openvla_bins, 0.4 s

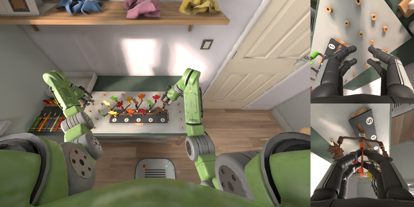R 65 -22 689, -40 38 84, -34 79 -51, 0, tips 18 -6 147, 18 8 147, -18 5 147, -18 -10 147. L -495 -26 781, 17 43 89, -59 -68 44, 27, tips 19 21 147, 18 -22 147, -18 -21 147, -18 21 147. Base. Head 0 57. Camera 1626, 0 -54 -84

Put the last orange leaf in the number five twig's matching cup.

128 128 128 128 128 128 17 128 122 128 128 133 128 128 134 128 128 123 128 128 128 128 128 128 128 55 128 128 128 128 128 128 128 128 128 128 128 128 128 128 128 128 128
